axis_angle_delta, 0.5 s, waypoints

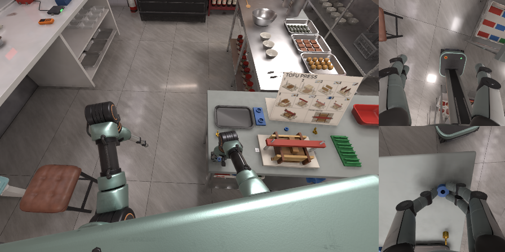R 415 -233 817, 0 0 -100, 22 98 0, 14, tips 0 -16 145, 12 15 146, -12 14 146. L 448 194 1056, 0 0 -100, 0 -100 0, 126, tips 0 75 145, 12 -74 147, -12 -74 147. Base. Camera 121 -12 1689, 52 -9 -85, -17 -99 0

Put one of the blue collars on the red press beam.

right position: 0.1 -4.9 4.1; rotation: -0.01 0.01 -1.00 16.3; gripper: 0.0; thumb: 0.0 1.4 -0.6; index: 0.0 -1.2 -0.4; middle: 0.0 -1.1 -0.4
left position: 0.0 0.0 0.0
base: 0.0 0.0 0.0
